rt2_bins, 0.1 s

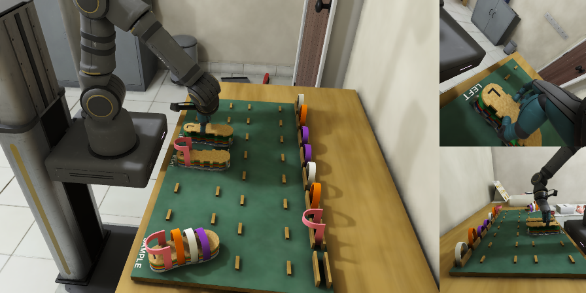R 320 60 57, -3 0 -100, 1 100 0, 21, tips 13 15 91, 14 62 92, 5 37 55. Base. Camera 448 -791 650, -8 79 -61, 99 10 1

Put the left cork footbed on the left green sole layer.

0 128 129 125 130 128 128 234 128 128 128 128 128 128 128 128 128 128 128 128
